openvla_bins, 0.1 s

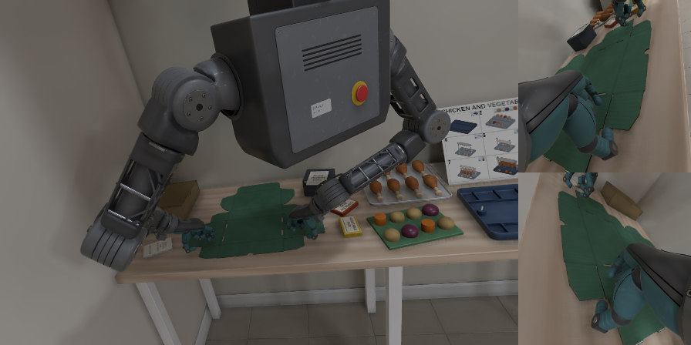R 142 213 1060, 9 86 50, -79 -24 56, 27, tips 16 18 107, 16 76 107, 6 44 74, -10 40 66. L -200 260 1105, 28 84 47, -81 47 -34, 27, tips 16 -18 106, 16 -76 108, 6 -44 74, -10 -40 66. Base. Camera 680, -18 -89 -42

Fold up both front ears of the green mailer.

128 128 128 128 128 128 73 128 128 128 128 128 128 128 128 128 128 128 128 128 128 128 128 128 128 72 128 128 128 128 128 128 128 128 128 128 128 128 128 128 128
